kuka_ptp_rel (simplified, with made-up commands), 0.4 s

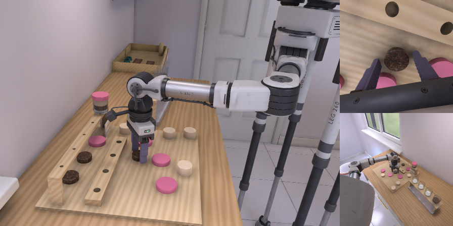R joints -38 87 94 89 93 86 -45, 797 -63 28, 0 0 -100, -10 -99 0, 61. Torso joints 677. Base. Camera 1143 601 515, -51 -75 -42, -84 53 7

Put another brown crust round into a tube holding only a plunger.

GRIP(36.4)
